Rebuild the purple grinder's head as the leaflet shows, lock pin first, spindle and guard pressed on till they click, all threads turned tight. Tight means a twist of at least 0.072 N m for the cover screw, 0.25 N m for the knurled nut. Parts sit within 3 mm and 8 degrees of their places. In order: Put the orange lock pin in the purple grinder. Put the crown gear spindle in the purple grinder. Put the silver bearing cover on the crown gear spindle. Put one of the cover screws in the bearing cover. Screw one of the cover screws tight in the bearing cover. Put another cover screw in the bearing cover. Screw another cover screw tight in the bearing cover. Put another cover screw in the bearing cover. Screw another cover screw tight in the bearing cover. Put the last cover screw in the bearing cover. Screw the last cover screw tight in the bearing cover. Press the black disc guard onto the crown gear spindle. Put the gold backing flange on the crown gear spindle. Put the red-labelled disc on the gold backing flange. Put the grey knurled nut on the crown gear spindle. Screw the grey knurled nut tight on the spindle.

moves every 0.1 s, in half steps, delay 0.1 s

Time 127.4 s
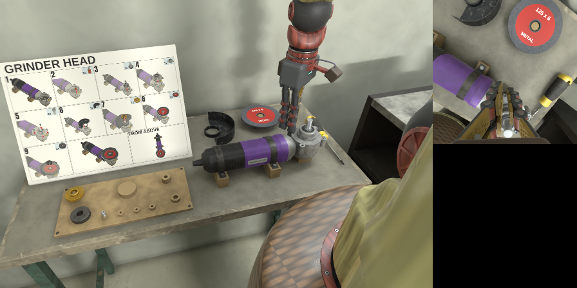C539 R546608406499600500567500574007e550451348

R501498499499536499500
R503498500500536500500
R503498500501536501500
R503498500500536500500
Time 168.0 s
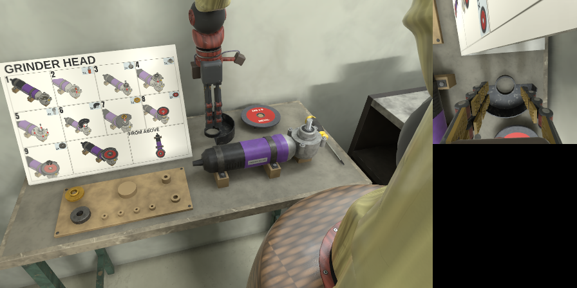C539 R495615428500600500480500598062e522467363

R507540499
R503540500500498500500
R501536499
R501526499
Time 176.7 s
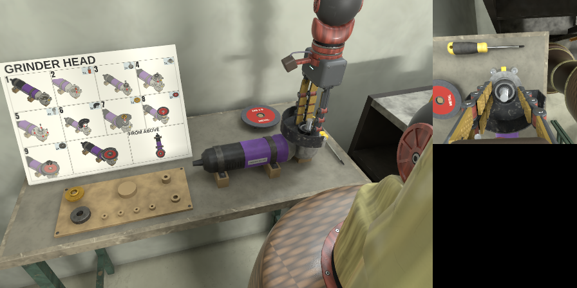C539 R556603398500600500523500403049e555446340

R499506499
R500506497
R500506497
R500506497
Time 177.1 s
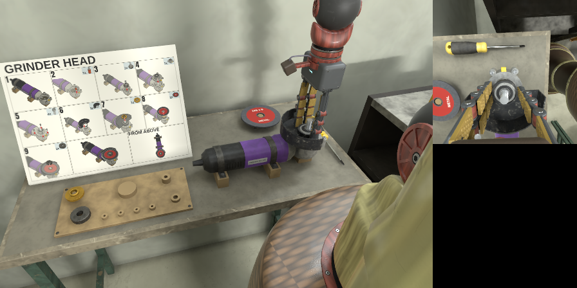C539 R556605398500600500523500403049e555447342

R500496497
hold
hold
hold
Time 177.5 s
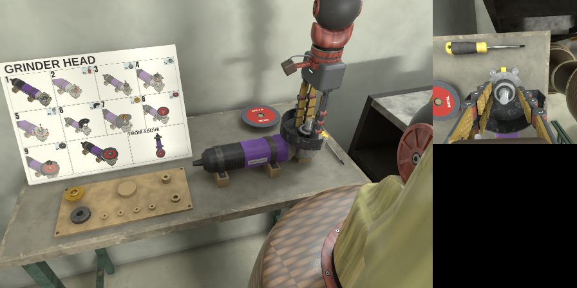C539 R556605398500600500523500403049e555447342

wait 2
R499498499
R499502499
R499506499
R500512497
R500516497
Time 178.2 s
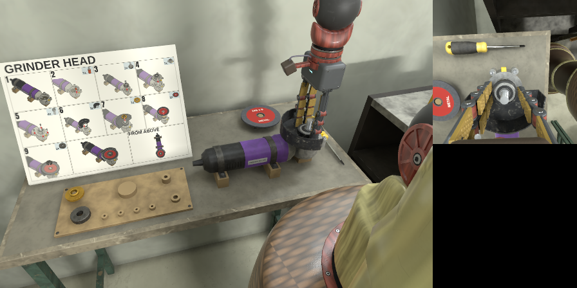C539 R556605398500600500523500403049e555447342

R500520497
R500524497
R499528499
R500530497
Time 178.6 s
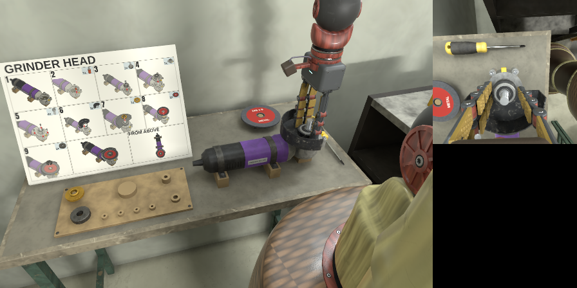C539 R557605398500600500523500403049e555447343

R500498500
hold
hold
hold
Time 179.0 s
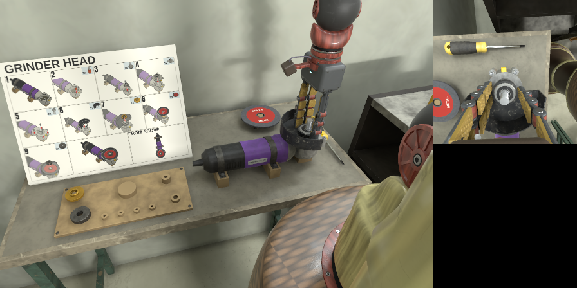C539 R557605398500600500523500403049e555447343

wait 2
R499494499
R499492499
R499490499
hold
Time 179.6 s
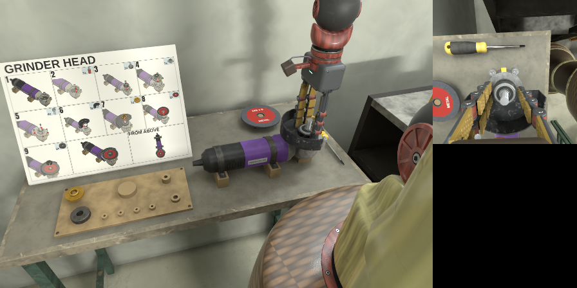C539 R557605398500600500523500403049e555447342

hold
R499496496
hold
hold
hold
R500496497500500500500
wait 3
R500496497500500500513
hold
hold
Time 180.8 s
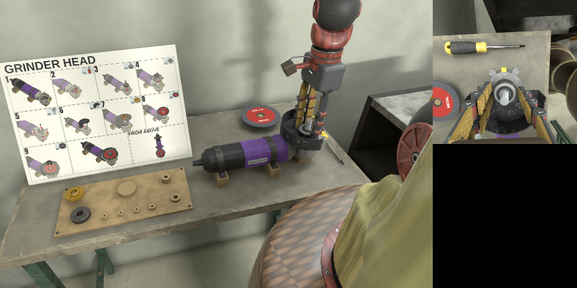C539 R557605398500600500523500403049e555447342

hold
hold
R499498499
hold
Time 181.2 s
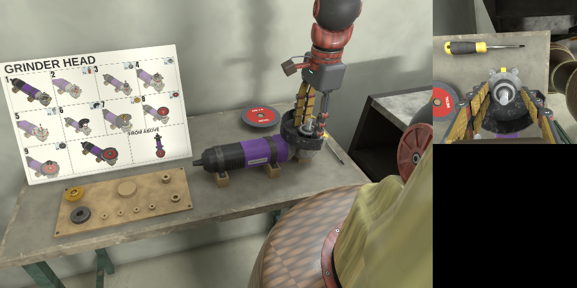C539 R557605398500600500523500403062e555447342

hold
R500492497
R500470497
R494446497501498499490
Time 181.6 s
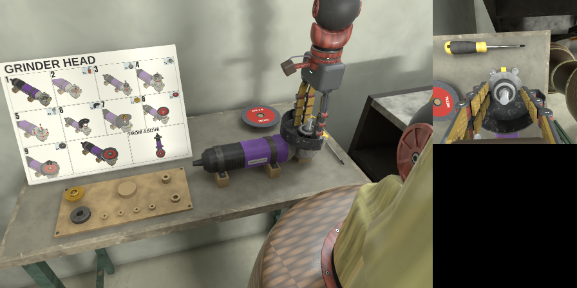C539 R556605398500600499523500403062e555447342

R467432490501490499500
R433438480500478500500
R395464470499468501500
R373490466499460501500
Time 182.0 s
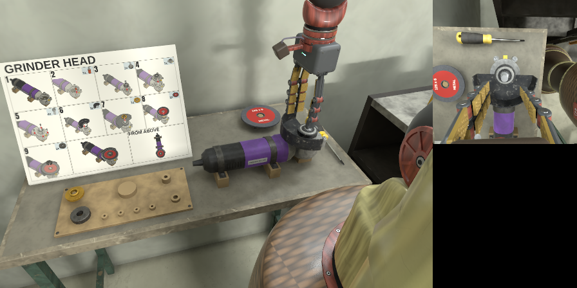C539 R548593396500600500532500405056e552441333

R363508465499458501500
R362508466500458503500
R363508462500458503500
R363508462500458503500
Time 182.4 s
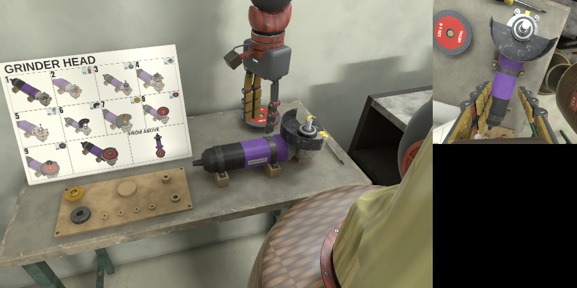C539 R521594390501600500557500418052e541440330

R363508462500458503500
R363508465498458504500
R363508465497458503500
R365510463497458503500
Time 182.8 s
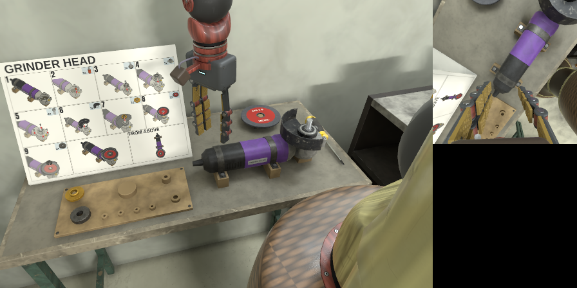C539 R494596383501600500578499438052e529442329

R365510463500458503500
R365508463500458503500
R365506463500458503500
R363508465498458504500
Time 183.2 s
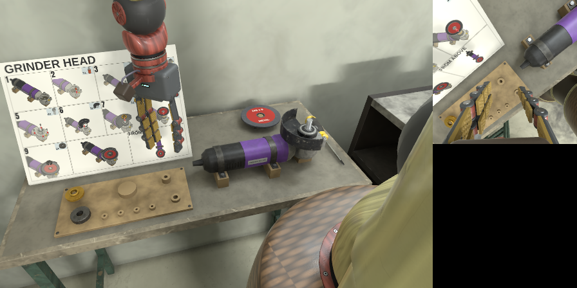C539 R466598377502600500593499463052e515446329

R365508463498458504500
R366510465500458503500
R366510465500458503500
R366516465500458503500
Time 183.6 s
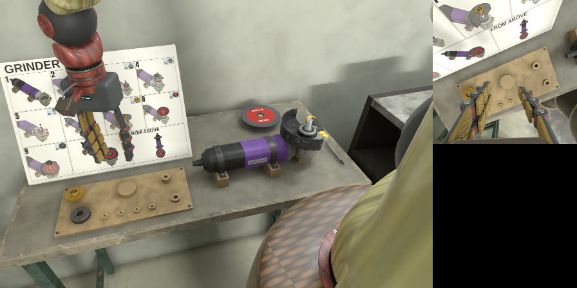C539 R439600370501600501600499491052e500453328

R380534468500460503500
R401552474500462503500
R439560483500472503500
R471552491500482503500
